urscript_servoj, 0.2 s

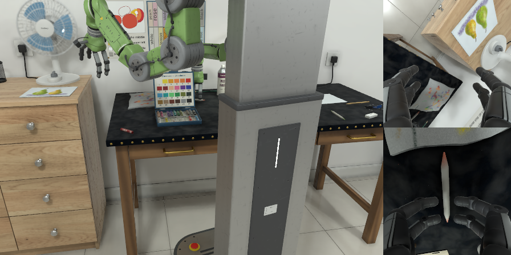R joints -13 31 28 26 33 -104 69, 622 -71 15, 0 0 -100, 92 -40 0, 26, tips 18 -22 131, 18 20 130, -18 20 130, -18 -20 130. L joints 30 -2 59 76 58 -135 -129, 542 430 243, 43 11 -90, 79 43 43, 112, tips 18 64 147, 18 -64 147, -18 -64 147, -18 64 147. Torso joints 686. Base. Camera -815 509 506, 86 -33 -39, -36 -93 0
servoj([-0.2282, 0.5485, 0.4970, 0.4556, 0.5675, -1.8087, 1.2064]) # right
rq_move(202) # right
set_thumb([0.018, -0.022, 0.131]) # right
set_index([0.018, 0.020, 0.130]) # right
set_middle([-0.018, 0.020, 0.130]) # right
set_ring([-0.018, -0.020, 0.130]) # right
servoj([0.5267, -0.0334, 1.0226, 1.3192, 1.0095, -2.3602, -2.2538]) # left
rq_move(28) # left
set_thumb([0.018, 0.064, 0.147]) # left
set_index([0.018, -0.064, 0.147]) # left
set_middle([-0.018, -0.064, 0.147]) # left
set_ring([-0.018, 0.064, 0.147]) # left
set_torso([0.686])
set_base([0.000, 0.000, 0.0000])

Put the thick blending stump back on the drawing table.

servoj([-0.1895, 0.3226, 0.7729, 0.5498, 0.6799, -1.9770, 1.3458]) # right
rq_move(232) # right
set_thumb([0.018, -0.016, 0.128]) # right
set_index([0.018, 0.015, 0.128]) # right
set_middle([-0.018, 0.015, 0.128]) # right
set_ring([-0.018, -0.015, 0.128]) # right
servoj([0.5266, -0.0376, 1.0264, 1.3224, 1.0113, -2.3630, -2.2515]) # left
rq_move(29) # left
set_base([0.000, 0.000, -0.0001])
